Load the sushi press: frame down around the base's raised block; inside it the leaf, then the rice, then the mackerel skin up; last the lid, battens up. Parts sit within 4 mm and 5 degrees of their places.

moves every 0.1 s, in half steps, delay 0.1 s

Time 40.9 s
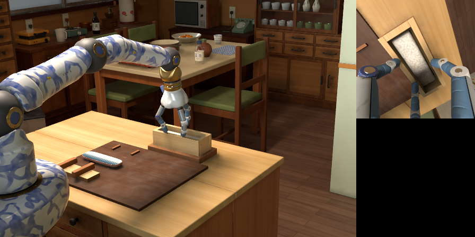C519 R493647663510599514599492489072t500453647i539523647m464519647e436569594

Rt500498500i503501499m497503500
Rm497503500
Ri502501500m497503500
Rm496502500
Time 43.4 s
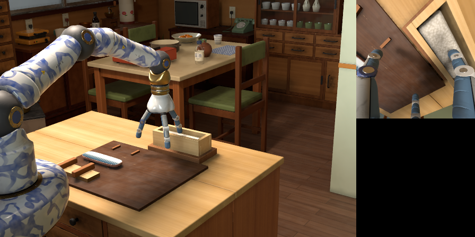C519 R480651652500600500596500473142t500417647i571541647m429541647e428561595

R499512498
R499508498
R500506500
R500506500i499500500
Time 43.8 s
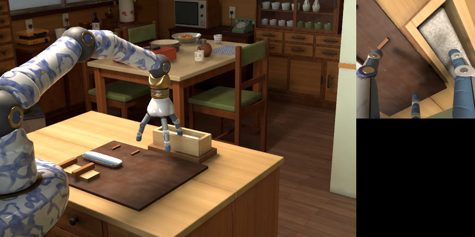C519 R480653652501600500596499473142t500417647i572541646m429541647e428562596

R500506500
R500506500i498500500
R501506497
R503506496i498499501
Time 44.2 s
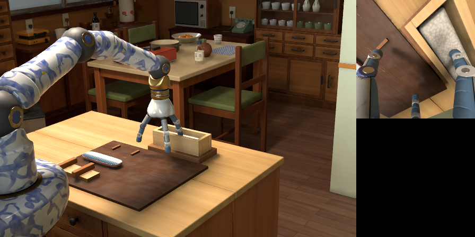C519 R480654652501600500596499473142t500417647i572542646m429541647e428562596

R505504496
Ri497499502
R505502496i496499502
R505502496
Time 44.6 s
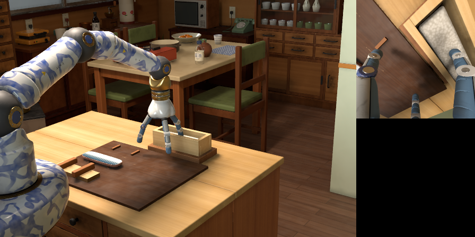C519 R481654651501600501596499473142t500417647i573541646m429541647e428562596

R505502496i495500502
hold
hold
Ri494502501
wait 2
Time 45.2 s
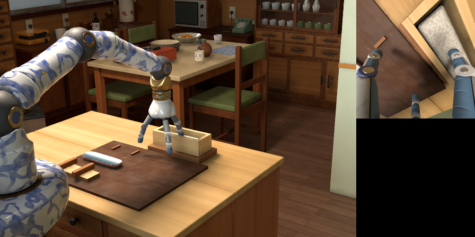C519 R481654651501600501596499474142t500417647i572540646m429541647e429562595

R503488496
R504472498
R515462513504496498500i498500501
R531462527508490494500i502499500
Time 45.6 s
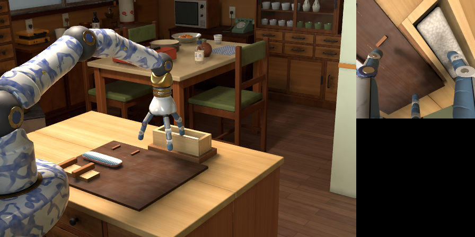C519 R483649652501600501597499474142t500417647i567542647m429541647e429561595

R544474541511484490500i503499500
R551488547515480489500i503500499
R541498540514484491500
R529500528510490493500
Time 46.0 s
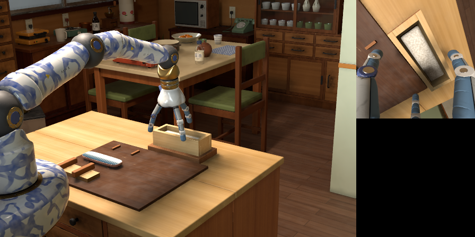C519 R492646661507599510599494486142t500418647i570541647m429541647e436568594

R513500514
hold
R501498502
hold
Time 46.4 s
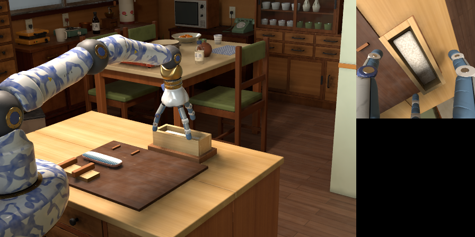C519 R494646663509599513599493488142t500418647i571541646m429541647e437570593

hold
hold
R489492496t500503500i498498500m502499500
R473484491t500509500i493495500m507496500
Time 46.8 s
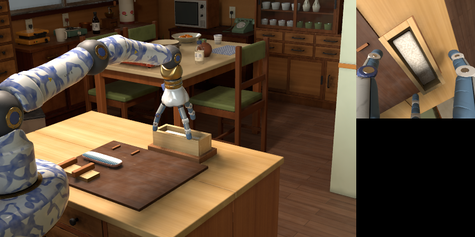C519 R493645662509599513599493488142t500418647i570541647m430541647e436568593

R448484483498500501500t500512500i490494500m510494500e448436511
R427492477495500503500t500510500i490494500m509495500
R410502470493500503500t500508499i490494499m509495499
R400508466494498505500t500506500i490494500m509495500
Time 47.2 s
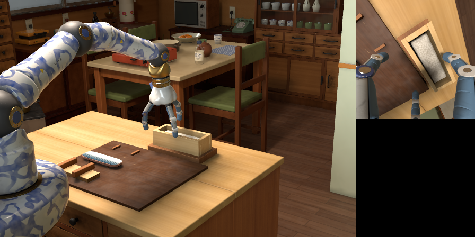C519 R479644658507599510599494488120t500431647i558534647m441534647e423554595

R394510464494500505500t500505500i490494500m509495500
R392514465492500506500t500506500i489494500m510494500
R393516466491500504500t500507500i489494500m510494500
R396518467491500504500t500508500i496498500m509495500
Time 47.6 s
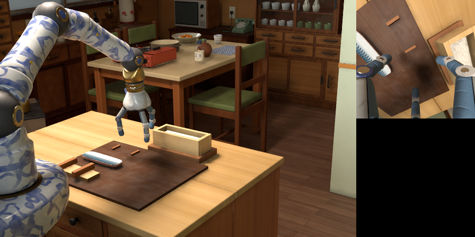C519 R456647650504600506599497488097t500439647i546526646m453527647e409542593

R398522467492500506500t500508500i496498500m504498500
R400526468492500506500t500508500m503498500
R411532471t500508500
R429536476497500504500t500505500i489493499m512493499
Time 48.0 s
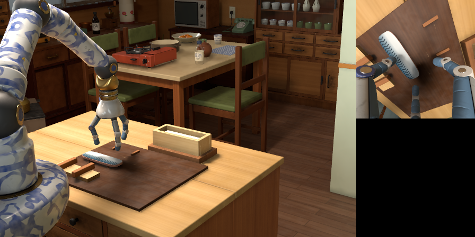C519 R435652643501600502599499489084t500449647i542525646m457525647e398538591

R456534486t500499500i499499500m501499500
R477528493498500501500t500501499i499499500m501500499
R492516497i504503500m495503500
Ri503502500
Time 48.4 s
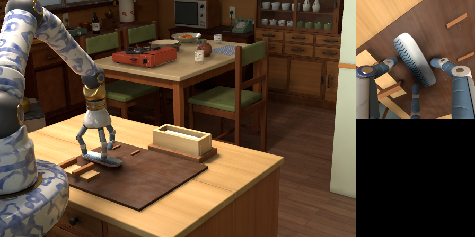C519 R428658641501600501599500488078t500451646i539523646m460523646e396539592

R502500499t500501500
hold
hold
hold
R498512501
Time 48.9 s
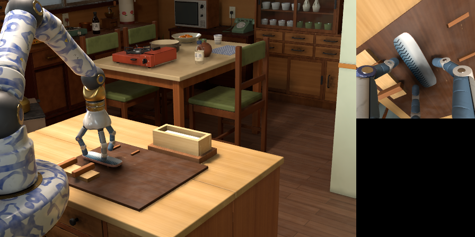C519 R429658641500600501599500488080t500452646i541524646m458524647e396539592

R496524502498500501500
R497528499
R499522498
R499512498
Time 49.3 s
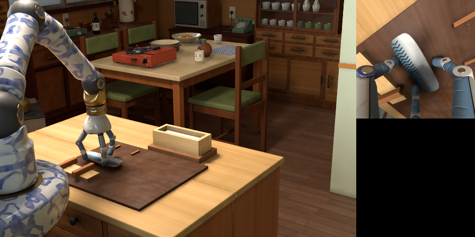C519 R428664641500600500599500488080t500452646i541524646m458524647e396543594

hold
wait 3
Rt500506500i495497500m505497500
Rt500511500i490494500m510494500
Rt500512500i490494500m510494500
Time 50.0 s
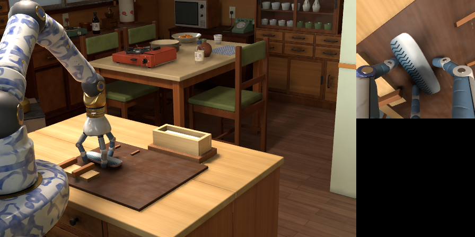C519 R428664641500600500599500488076t500454646i540523646m460523647e396543595

Rt500504500i497498500m503498500
Ri496498499m503499499
Ri496497499m502500499
hold
Rt500501499
hold
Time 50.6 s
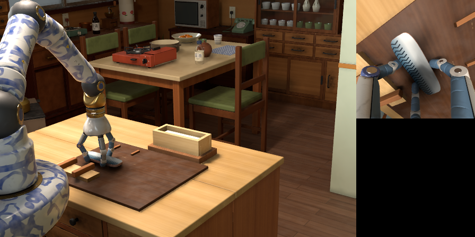C519 R428664641500600500599500488065t500460646i536520647m466519646e396543595

Rm502501500
hold
R501492502
R501480502
R508464503
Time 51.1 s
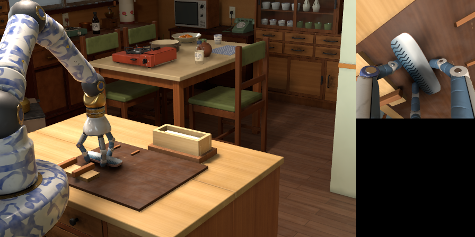C519 R428663641500600500599500488065t500460646i536520647m466520646e396542594

R520446504502500499500
R539438512504500498500
R563440521504500498500
R582452528503500496500
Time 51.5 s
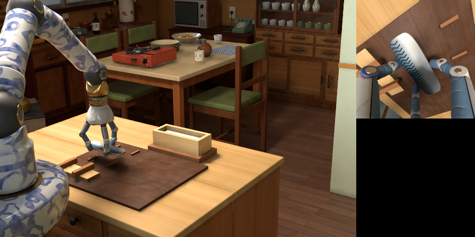C519 R434652643501600502599499489065t500460646i536520647m466520646e399537591

R594466531505500496500
R599478531506498495500t500501500
R601488532507498497500
R602496533505500497500
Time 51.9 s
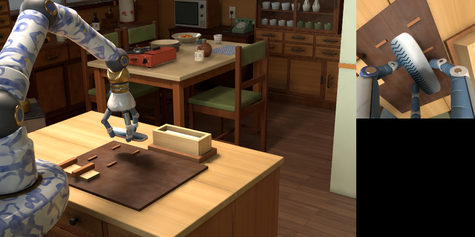C519 R454645650504600505599497489065t500460646i536520647m466520646e410542593

R602498533506500495500i496497499
R602500533506500495500
R600500532506500495500
R595504532507500497500
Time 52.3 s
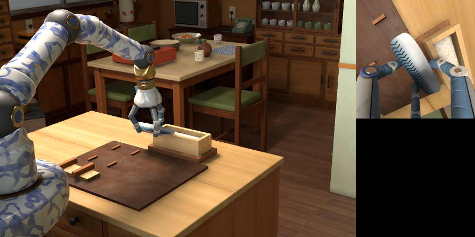C519 R476645657506599508599495489065t500460646i536520646m466520646e425556595

R583506529505500497500
R564510523m501501500
R543512515
R521510508
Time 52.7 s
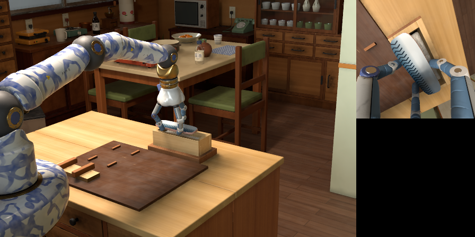C519 R492646662507599510599494489065t500460646i536520646m466520646e438574593

R508504503
hold
hold
hold
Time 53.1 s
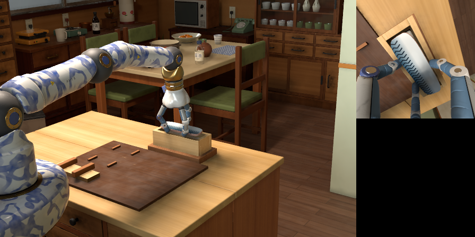C519 R494647663508599511599494489065t500460646i536520646m466520646e439576593

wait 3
Rt500496500i503502500m497502500
hold
Rt500495500
Rt500496500i503502500m497502500
